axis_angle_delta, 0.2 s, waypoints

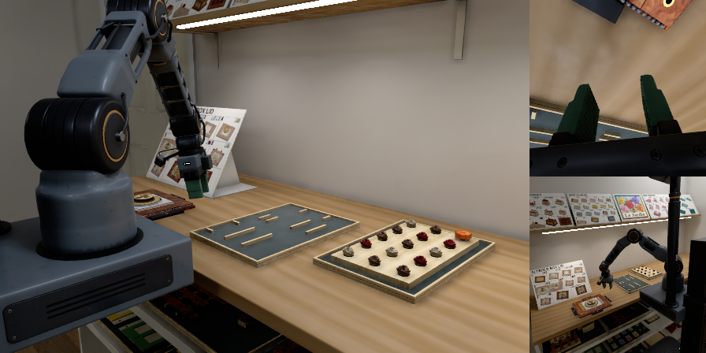R 463 294 866, 10 -11 -99, 78 63 1, 46. Base. Camera -180 -663 1165, 66 71 -22, 73 -68 -1

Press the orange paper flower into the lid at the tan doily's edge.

position: 2.0 -5.3 0.1; rotation: -0.58 -0.42 0.70 3.6
